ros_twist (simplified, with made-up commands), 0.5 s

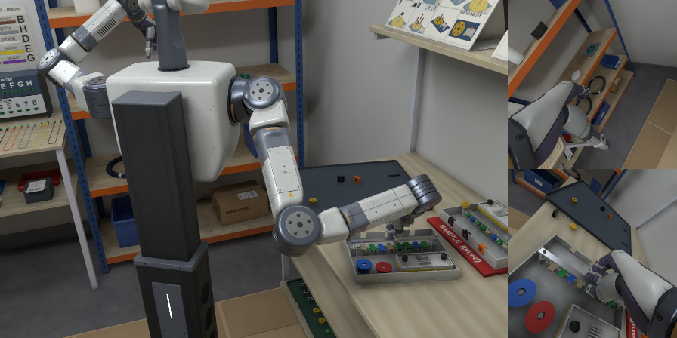R 100 -563 56, 0 1 -100, 96 28 0, 7, tips 15 37 124, 23 59 125, 6 59 125, -10 43 56, -22 42 51. L 551 297 464, 0 0 -100, -100 0 0, 96, tips 15 12 123, 21 -106 124, 4 -106 125, -13 -107 122, -28 -104 102. Base. Camera -1025 -498 814, 86 25 -44, 25 -97 -6

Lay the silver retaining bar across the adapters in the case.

right_twist: {linear: {x: -0.002, y: 0.001, z: -0.006}, angular: {x: -0.02, y: 0.00, z: 0.00}}
right_gripper: {position: 0.000}
right_thumb: {thumb_x: 0.000, thumb_y: 0.000, thumb_z: 0.000}
right_index: {index_x: 0.000, index_y: 0.000, index_z: 0.000}
right_middle: {middle_x: 0.000, middle_y: 0.000, middle_z: 0.000}
right_ring: {ring_x: 0.000, ring_y: 0.000, ring_z: 0.000}
right_little: {little_x: 0.000, little_y: 0.000, little_z: 0.000}
left_twist: {linear: {x: 0.000, y: 0.000, z: 0.000}, angular: {x: 0.00, y: 0.00, z: 0.00}}
left_gripper: {position: 0.096}
left_thumb: {thumb_x: 0.000, thumb_y: 0.000, thumb_z: 0.000}
left_index: {index_x: 0.000, index_y: 0.000, index_z: 0.000}
left_middle: {middle_x: 0.000, middle_y: 0.000, middle_z: 0.000}
left_ring: {ring_x: 0.000, ring_y: 0.000, ring_z: 0.000}
left_little: {little_x: 0.000, little_y: 0.000, little_z: 0.000}
cmd_vel: {linear: {x: 0.000, y: 0.000}, angular: {z: 0.000}}
